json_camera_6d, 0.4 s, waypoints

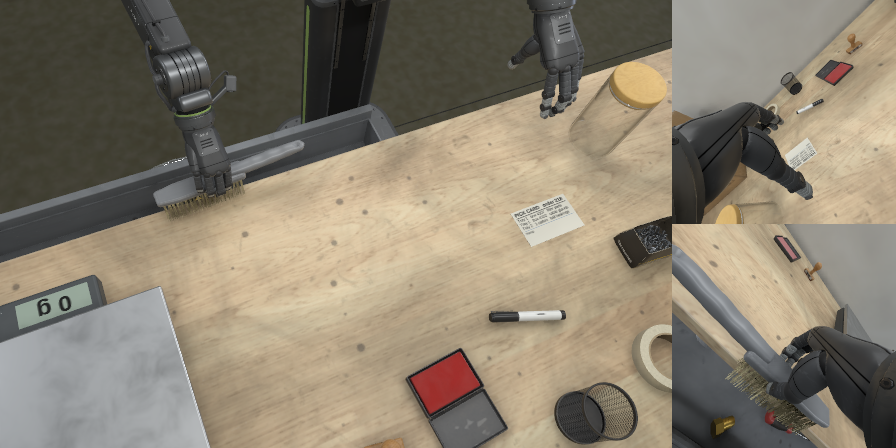R -214 -83 939, -18 43 88, 47 83 -31, 30, tips 13 17 104, 17 60 105, 4 60 105, -11 60 102, -23 56 92. L 295 -208 794, -8 44 90, -40 -84 38, 81, tips 13 10 103, 18 -89 104, 3 -89 105, -11 -90 102, -24 -88 86. Camera 1779, 8 -44 -89
{"right": {"position": [-0.214, -0.083, 0.939], "rotation": [0.866, -0.356, 0.351, 0.466, 0.830, -0.308], "gripper": 0.030, "thumb": [0.013, 0.017, 0.104], "index": [0.017, 0.060, 0.105], "middle": [0.004, 0.060, 0.105], "ring": [-0.011, 0.060, 0.102], "little": [-0.023, 0.056, 0.092]}, "left": {"position": [0.295, -0.208, 0.794], "rotation": [-0.914, 0.326, -0.241, -0.398, -0.837, 0.375], "gripper": 0.081, "thumb": [0.013, 0.010, 0.103], "index": [0.018, -0.089, 0.104], "middle": [0.003, -0.089, 0.105], "ring": [-0.011, -0.090, 0.102], "little": [-0.024, -0.088, 0.086]}}

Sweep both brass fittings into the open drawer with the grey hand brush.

{"right": {"position": [-0.145, -0.076, 0.913], "rotation": [0.717, -0.550, 0.427, 0.678, 0.692, -0.248], "gripper": 0.015, "thumb": [0.013, 0.050, 0.092], "index": [0.017, 0.042, 0.100], "middle": [0.003, 0.050, 0.102], "ring": [-0.010, 0.054, 0.100], "little": [-0.023, 0.057, 0.092]}, "left": {"position": [0.295, -0.208, 0.794], "rotation": [-0.914, 0.326, -0.243, -0.398, -0.837, 0.376], "gripper": 0.081, "thumb": [0.013, 0.010, 0.103], "index": [0.018, -0.089, 0.104], "middle": [0.003, -0.089, 0.105], "ring": [-0.011, -0.090, 0.102], "little": [-0.024, -0.088, 0.086]}}
